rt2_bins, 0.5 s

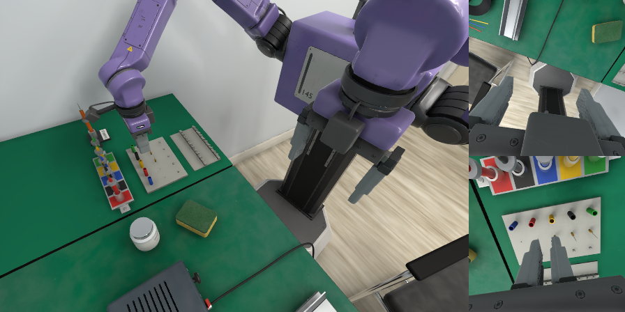R 526 -310 107, 1 0 -100, -17 -98 0, 16. L 430 137 340, 0 0 -100, 0 -100 0, 94. Base. Camera 692 182 600, -51 -44 -74, -71 70 7

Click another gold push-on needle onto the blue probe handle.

0 114 125 84 128 128 128 212 128 128 128 128 128 128 0 128 128 128
